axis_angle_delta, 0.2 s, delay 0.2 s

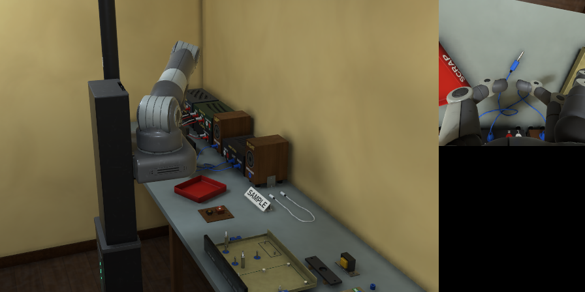R 262 640 873, -1 7 -100, -14 99 7, 15, tips 0 -20 158, 30 125 157, 0 18 161, -30 122 159. Base. Camera -291 -1683 1860, 29 89 -36, 95 -31 0

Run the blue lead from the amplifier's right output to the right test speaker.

position: 0.2 0.2 0.1; rotation: 0.00 0.00 -1.00 39.3; gripper: 1.5; thumb: 0.0 0.0 0.0; index: 0.0 0.0 0.0; middle: 0.0 0.0 0.0; ring: 0.0 0.2 -0.2
base: 0.0 0.0 0.0
